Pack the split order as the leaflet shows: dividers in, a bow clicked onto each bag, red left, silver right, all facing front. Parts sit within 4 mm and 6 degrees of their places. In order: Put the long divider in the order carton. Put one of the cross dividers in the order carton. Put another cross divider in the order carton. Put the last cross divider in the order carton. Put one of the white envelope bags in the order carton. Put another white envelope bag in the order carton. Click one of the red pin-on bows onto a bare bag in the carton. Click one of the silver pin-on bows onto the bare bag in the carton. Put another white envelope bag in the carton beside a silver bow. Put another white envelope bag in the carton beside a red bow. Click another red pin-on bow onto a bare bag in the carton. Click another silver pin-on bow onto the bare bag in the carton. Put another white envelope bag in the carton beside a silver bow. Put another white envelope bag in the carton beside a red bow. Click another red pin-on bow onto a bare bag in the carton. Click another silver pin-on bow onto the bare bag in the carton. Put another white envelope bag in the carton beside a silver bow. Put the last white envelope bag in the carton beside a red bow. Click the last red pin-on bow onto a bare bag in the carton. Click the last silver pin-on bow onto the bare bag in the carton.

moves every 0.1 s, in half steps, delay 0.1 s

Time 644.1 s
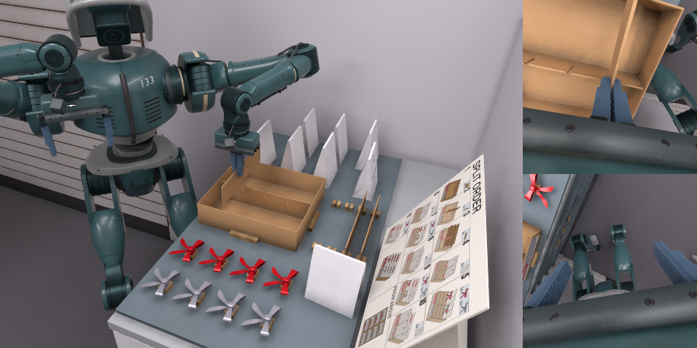C534 R399620453501600500407501462110e325577445 L483661490501600500408501539002e529600549

hold
hold
L500504500
L498508499
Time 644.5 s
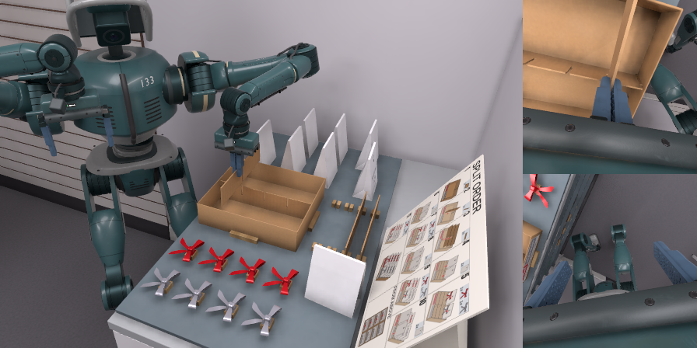C534 R399620453501600500407501462110e325577445 L483661490501600500408501539002e529600549

L498512499
L498512499
L500512500
L500512500
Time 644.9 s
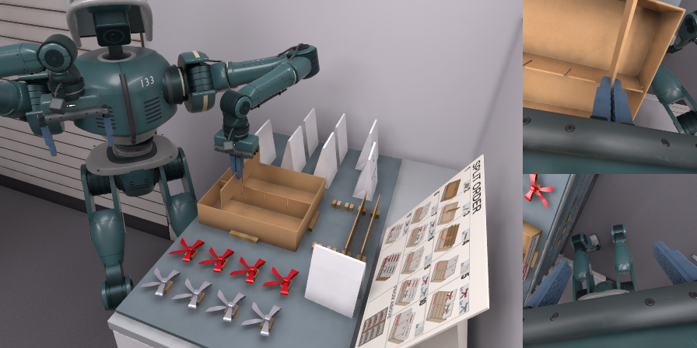C534 R399620453501600500407501462110e325577445 L483663489501600500408501539002e529600548

L500512500
L500510500
L500510500
L500510500
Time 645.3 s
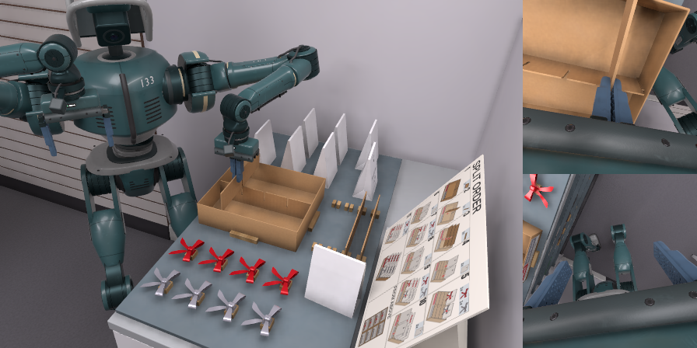C534 R399620453501600500407501462110e325577445 L483665489501600500408501539002e529601548

hold
hold
hold
L500504500
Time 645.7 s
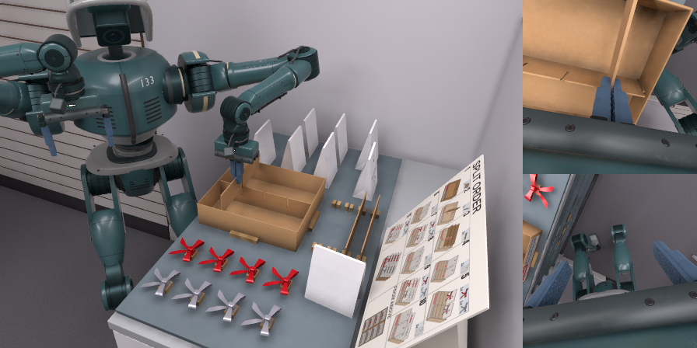C534 R399620453501600500407501462110e325577445 L483667489501600500408501539002e529602548

L500510500
L500518500
L500524500502502501500
L500528500
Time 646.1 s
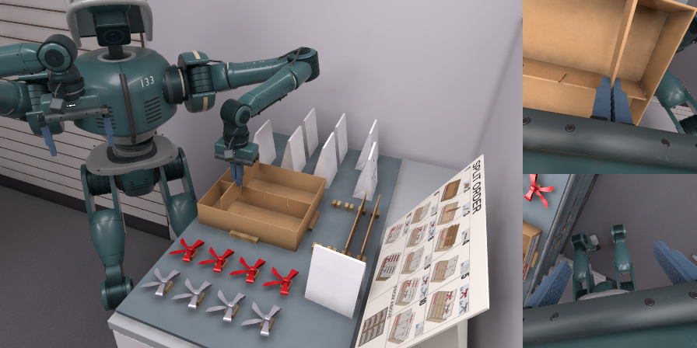C534 R399620453501600500407501462110e325577445 L483669489501600500408501539002e530602547

L500530500500500500500
L500532500
L500532500
L500528500
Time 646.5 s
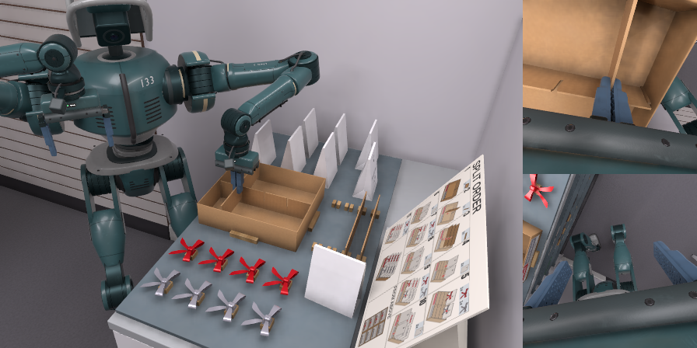C534 R399620453501600500407501462110e325577445 L483676489500600500408500539002e530604546

L500520500500500500518
L500512500
L500504500
hold
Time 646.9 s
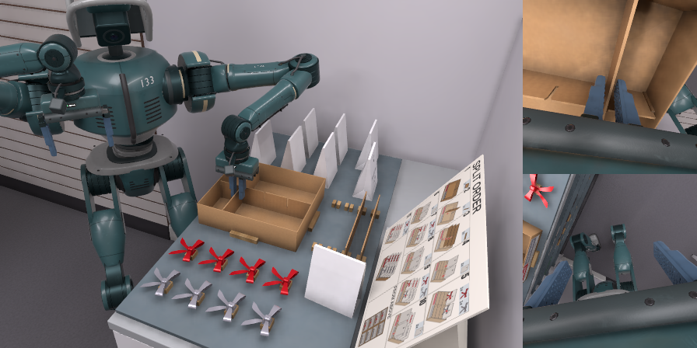C534 R399620453501600500407501462110e325577445 L483680489500600500408500539020e530606545

hold
hold
L500492500e500492503
L500480500e499490504
L504464498e498486509
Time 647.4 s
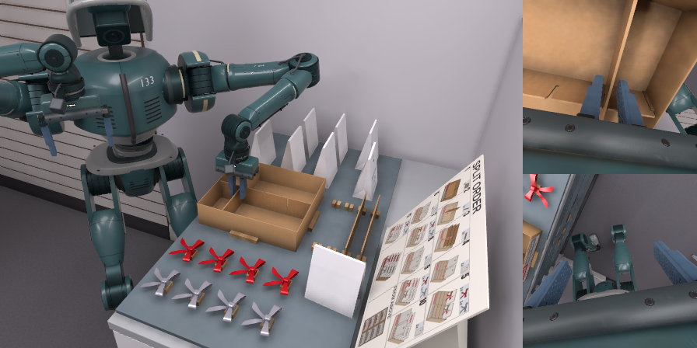C534 R399620453501600500407501462110e325577445 L483678489500600500408500539020e530605545

L511454496e500488518
L533454486e502492525
L554460477499498502500e501498527
L580476468e500502521
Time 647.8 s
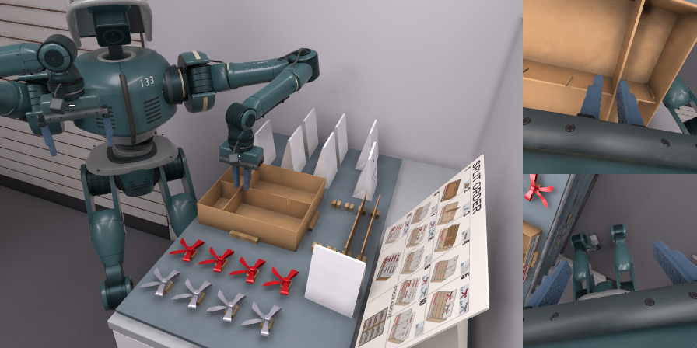C534 R399620453501600500407501462110e325577445 L487670487500600500408500539020e530603548

L598488460
L608498453
L611500453
L613500454
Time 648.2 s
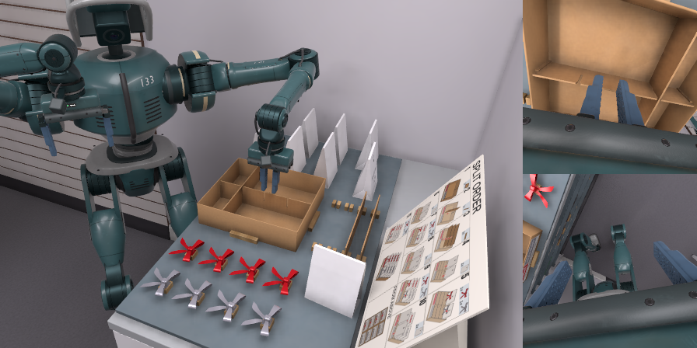C534 R399620453501600500407501462110e325577445 L511667477499600500408499539020e530604550

L613500454
L613502454
L613502452e494490452
L613500452
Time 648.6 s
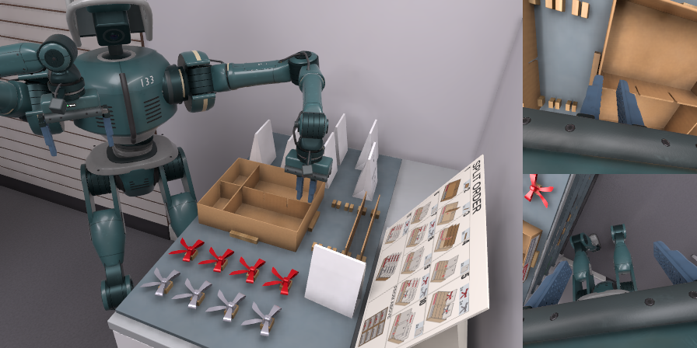C534 R399620453501600500407501462110e325577445 L531667469499600500408499539020e530604545

L611500453
L600506457
L585512462
L559518474
